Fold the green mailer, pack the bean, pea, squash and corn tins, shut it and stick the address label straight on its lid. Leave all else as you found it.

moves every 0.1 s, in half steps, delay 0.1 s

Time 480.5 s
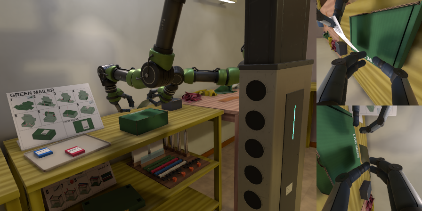C513 R486553532432527568480404519000t500494645i512507646m488506646e607520493 L456563529551569551451572451013t500516646i512485647m488485647e499514451

hold
hold
R504522500511500511500t500514493i500488495m500489495 L522498520496500504500
R504544498520500520500t500521488i500482491m500482491 L544498544495500506500
R506556496513500515500t500524485i500480489m500480489 L564498565493500509500
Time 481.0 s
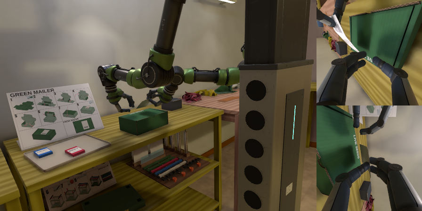C513 R486554532432526568481403518000t500494645i512506646m488506646e607520493 L456563530551570551451572451013t500516646i512485647m488485647e500514451

R504552496500500502500 L574500572493500509500
R504542500491500493500 L572502568491500509500
R502532500489500489500t500518490i500485493m500485493 L563508561493500509500
R502522500489500489500t500506497i500495498m500495498 L546514544495500506500
R502514498t500499500i500501500m500501500 L530520528
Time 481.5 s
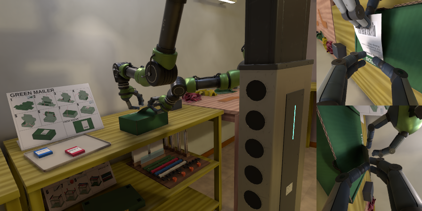C513 R486564532432523569483403517000t500494644i512506646m488505646e607520493 L470564544546576546446565446013t500516646i512485647m488485647e504513457

R502508498t500498500i500502500m500502500 L517526513
Rt500497500i500503500m500503500 L508528503
Rt500496500i500504500m500504500 L504530500
Rt500494500i500504500m500505500 L502530498
Rt500494501i500504500 L500524498
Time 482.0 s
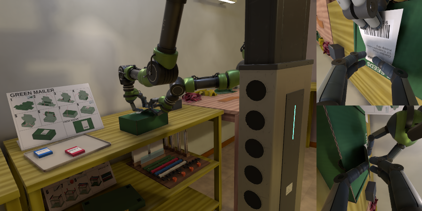C513 R486566532432527568481404519003t500490644i512510646m488509646e606520493 L473569547545577546446564446012t500514645i512485647m488485647e504513458

Rt500494501m500503500 L500518496t500503501
Lt500506503
Rt500497501 Lt500509504
Lt500511504
Lt500513505
